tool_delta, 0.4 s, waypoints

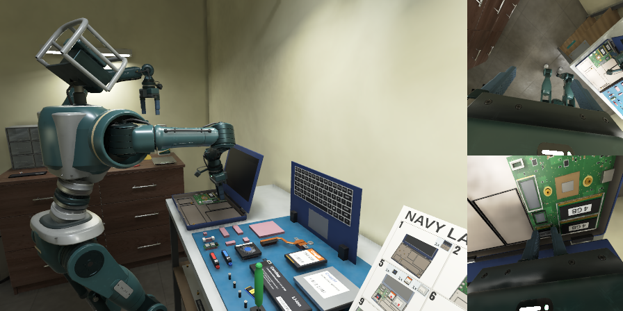R -62 463 1217, 16 99 6, -37 0 93, 23. L -435 84 1447, 0 100 0, 78 0 -63, 110. Base. Camera 490, 0 21 98, 100 1 0

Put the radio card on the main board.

R500500500500500500515 L500500500
